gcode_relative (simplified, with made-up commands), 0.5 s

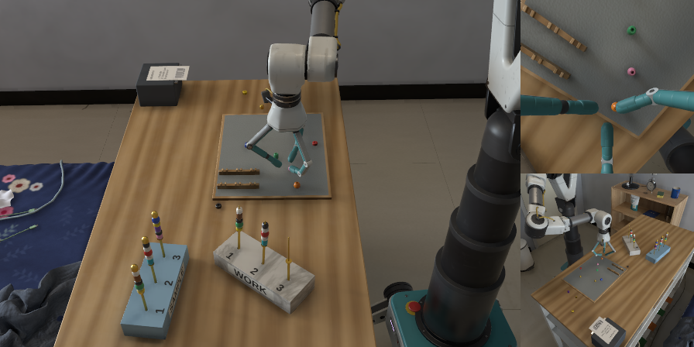R 428 -153 849, 0 0 -100, -100 4 0, 24, tips 0 -19 167, 16 9 167, -16 9 168. Base. Camera 552 836 1729, -5 -75 -66, -100 9 -4

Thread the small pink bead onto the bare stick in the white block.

G91 G1 X-10.7 Y-37.0 Z-28.2 A0.3 B0.0 C1.5 S24.0
